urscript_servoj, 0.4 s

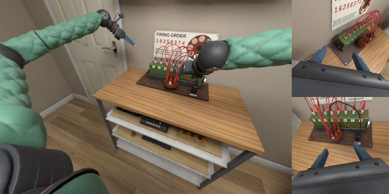R joints 122 32 -108 130 59 -64 90, 669 39 1058, 70 26 -66, 35 -94 0, 80. L joints 110 70 -95 92 121 -59 -32, 851 472 1134, 49 -58 -65, -76 -65 0, 80. Torso joints 534. Base. Camera 138 39 1304, 70 32 -63, 41 -91 0
servoj([2.1321, 0.5648, -1.8875, 2.2649, 1.0347, -1.1151, 1.5635]) # right
rq_move(69) # right
servoj([1.9236, 1.2225, -1.6642, 1.6014, 2.1151, -1.0365, -0.5507]) # left
rq_move(70) # left
set_torso([0.534])
set_base([0.000, 0.000, 0.0000])

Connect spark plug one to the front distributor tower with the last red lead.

servoj([2.1333, 0.5670, -1.8871, 2.2658, 1.0387, -1.1165, 1.5608]) # right
servoj([1.9229, 1.2234, -1.6627, 1.5999, 2.1146, -1.0393, -0.5519]) # left
set_base([0.000, 0.000, -0.0001])
